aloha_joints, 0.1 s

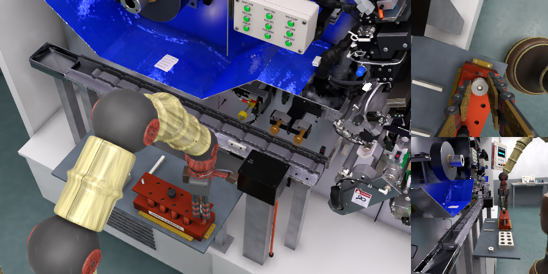R joints -19 13 40 97 0 31 -109, 503 168 117, -1 0 -100, -79 -61 0, 27. Torso joints 260. Base. Camera -29 -457 1428, 42 47 -78, 73 -68 -2
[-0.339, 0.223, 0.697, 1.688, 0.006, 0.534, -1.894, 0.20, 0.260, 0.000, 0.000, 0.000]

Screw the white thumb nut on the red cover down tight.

[-0.341, 0.225, 0.696, 1.688, 0.002, 0.533, -1.366, 0.00, 0.259, 0.000, 0.000, 0.000]
